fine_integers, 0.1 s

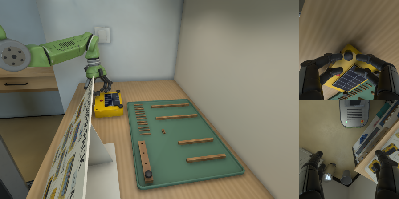R 377 -91 1058, 0 0 -100, 0 100 0, 126, tips 18 -74 147, 18 74 147, -18 74 147, -18 -74 147. L 68 556 846, 15 0 -99, -6 100 -1, 28, tips 18 22 130, 18 -22 131, -18 -21 130, -18 21 130. Base. Camera 743 175 1237, -58 65 -49, 73 68 5
37709,-9099,105785,-2,-31405,15,12610,1842,-7386,14666,1842,7366,14673,-1842,7366,14673,-1842,-7368,14672,6811,55555,84555,-861,29847,-8,2782,1828,2188,13049,1842,-2194,13071,-1842,-2145,13038,-1842,2122,13042,0,0,0

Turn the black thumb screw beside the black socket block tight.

37721,-9095,105780,-1,-31398,31,12610,1842,-7381,14669,1842,7362,14675,-1842,7362,14675,-1842,-7362,14675,6584,56424,84621,-8209,28762,567,2799,1829,2182,13049,1842,-2183,13079,-1842,-2151,13030,-1842,2065,13053,1,12,2
